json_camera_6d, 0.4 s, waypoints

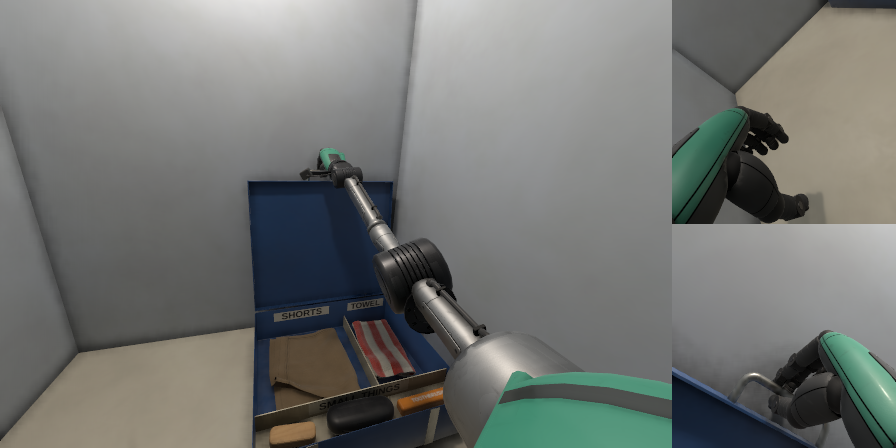R -50 -178 831, -28 21 94, -10 -98 19, 3, tips 15 34 125, 21 52 126, 4 52 126, -13 53 122, -28 53 109. L -501 455 239, -6 91 41, 12 41 -90, 62, tips 15 -8 124, 21 -85 126, 4 -86 125, -13 -86 122, -28 -88 109. Base. Head -42 14. Camera 658, 4 -96 -28
{"right": {"position": [-0.050, -0.178, 0.831], "rotation": [-0.956, 0.038, -0.291, -0.097, -0.977, 0.189], "gripper": 0.003, "thumb": [0.015, 0.034, 0.125], "index": [0.021, 0.052, 0.126], "middle": [0.004, 0.052, 0.126], "ring": [-0.013, 0.053, 0.122], "little": [-0.028, 0.053, 0.109]}, "left": {"position": [-0.501, 0.455, 0.239], "rotation": [0.990, 0.006, 0.138, 0.123, 0.412, -0.903], "gripper": 0.062, "thumb": [0.015, -0.008, 0.124], "index": [0.021, -0.085, 0.126], "middle": [0.004, -0.086, 0.125], "ring": [-0.013, -0.086, 0.122], "little": [-0.028, -0.088, 0.109]}, "base": [0.000, 0.000, 0.000], "head": [-0.734, 0.246]}

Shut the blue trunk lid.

{"right": {"position": [-0.049, -0.178, 0.831], "rotation": [-0.956, 0.038, -0.291, -0.096, -0.977, 0.190], "gripper": 0.000, "thumb": [0.017, 0.054, 0.117], "index": [0.020, 0.043, 0.121], "middle": [0.004, 0.049, 0.122], "ring": [-0.012, 0.050, 0.121], "little": [-0.027, 0.049, 0.109]}, "left": {"position": [-0.501, 0.455, 0.239], "rotation": [0.990, 0.006, 0.138, 0.123, 0.412, -0.903], "gripper": 0.063, "thumb": [0.015, -0.007, 0.124], "index": [0.021, -0.086, 0.125], "middle": [0.004, -0.086, 0.125], "ring": [-0.012, -0.085, 0.122], "little": [-0.027, -0.088, 0.109]}, "base": [0.000, 0.000, 0.000], "head": [-0.733, 0.246]}
